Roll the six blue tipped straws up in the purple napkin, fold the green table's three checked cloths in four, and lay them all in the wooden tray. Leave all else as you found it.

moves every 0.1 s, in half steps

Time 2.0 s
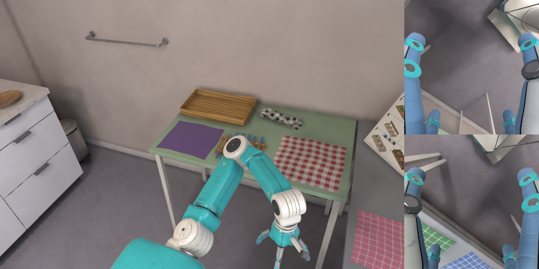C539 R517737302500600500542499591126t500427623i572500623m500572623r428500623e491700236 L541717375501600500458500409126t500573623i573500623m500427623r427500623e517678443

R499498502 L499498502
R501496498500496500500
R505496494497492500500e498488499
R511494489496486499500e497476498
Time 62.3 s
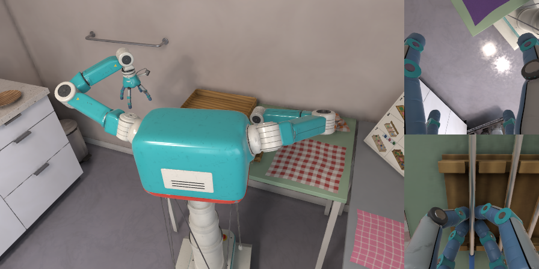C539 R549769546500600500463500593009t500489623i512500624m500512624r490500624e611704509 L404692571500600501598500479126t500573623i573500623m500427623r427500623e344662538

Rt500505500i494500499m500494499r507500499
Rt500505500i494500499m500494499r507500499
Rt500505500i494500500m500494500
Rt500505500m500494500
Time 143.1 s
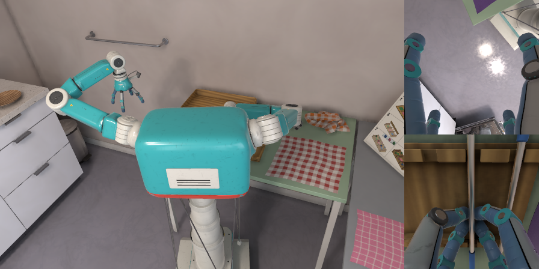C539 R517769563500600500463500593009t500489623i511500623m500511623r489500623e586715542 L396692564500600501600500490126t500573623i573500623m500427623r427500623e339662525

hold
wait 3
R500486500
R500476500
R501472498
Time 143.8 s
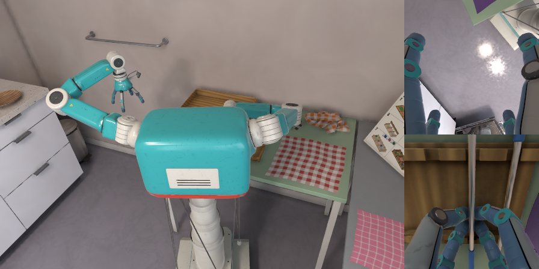C539 R517767563500600500463500593009t500489623i511500623m500511623r489500623e586714542 L396692564500600501600500490126t500573623i573500623m500427623r427500623e339662525

R501472498
hold
R500492500
hold
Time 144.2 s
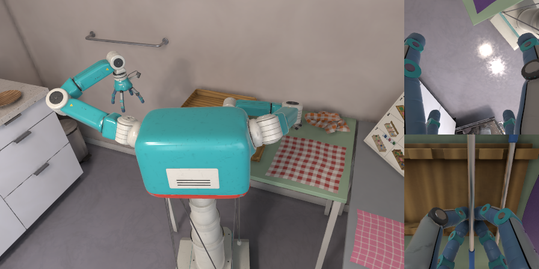C539 R517763563500600500463500593009t500489623i511500623m500511623r489500623e587713543 L396692564500600501600500490126t500573623i573500623m500427623r427500623e339662525

hold
R492492504
R481486511
R472482516500498500500
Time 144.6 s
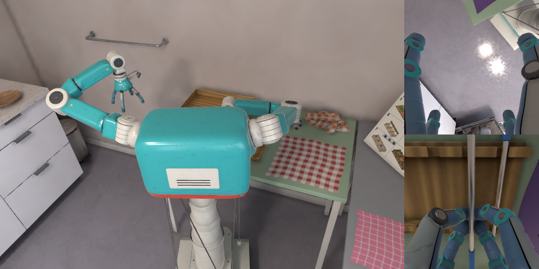C539 R516762564500600500463500593009t500489623i511500623m500511623r489500623e585712544 L396692564500600501600500490126t500573623i573500623m500427623r427500623e339662525

R470480520500496500500
R471484518500490500500
R476492514500484500500
R480496512500480500500
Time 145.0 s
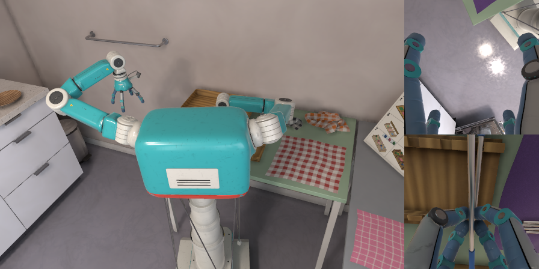C539 R509759568500600500458500591009t500489623i511500623m500511623r489500623e579710548 L396692564500600501600500490126t500573623i573500623m500427623r427500623e339662525

R483498512500478500500
R483498512500476500500
R483498512502476501500
R481498511502476501500
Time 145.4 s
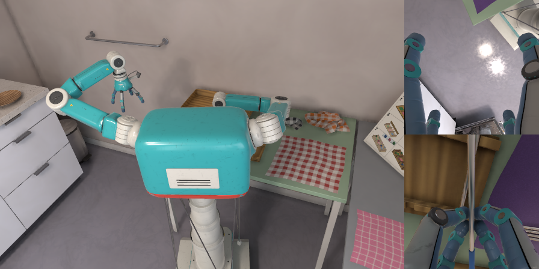C539 R505759571500600500441500581009t500489623i511500623m500511623r489500623e575709550 L396692564500600501600500490126t500573623i573500623m500427623r427500623e339662525

R481498511500476500500
R483498512500478500500
R483498512500478500500
R483498512500478500500
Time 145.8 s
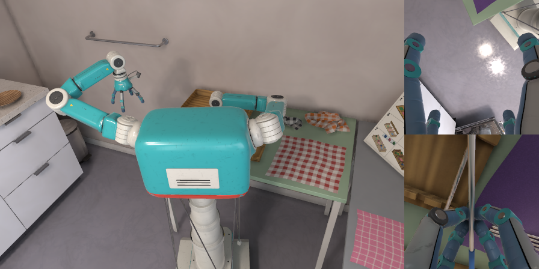C539 R501760574500600500428500569009t500489623i511500623m500511623r489500623e570708552 L396692564500600501600500490126t500573623i573500623m500427623r427500623e339662525

R481498511500476500500
R481498511500476500500
R483498512500478500500
R484498511500478500500
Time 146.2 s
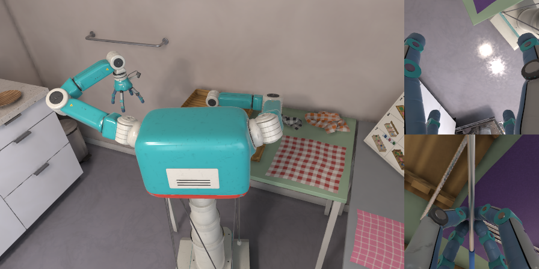C539 R497760577500600499417500556009t500489623i511500623m500511623r489500623e566707554 L396692564500600501600500490126t500573623i573500623m500427623r427500623e339662525

R483498512502478501500
R481498511502478501500
R481498511500476500500
R483498512500476500500
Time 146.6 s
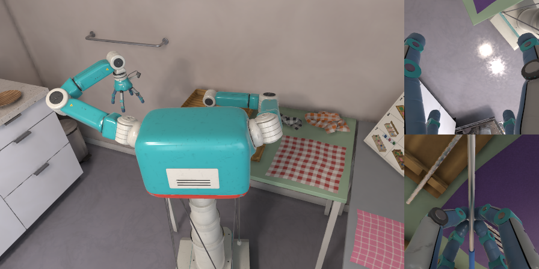C539 R493760580500600500408500540009t500489623i511500623m500511623r489500623e562706555 L396692564500600501600500490126t500573623i573500623m500427623r427500623e339662525

R483498512500478500500
R484498511500478500500
R481498511500476500500
R481500511500476500500
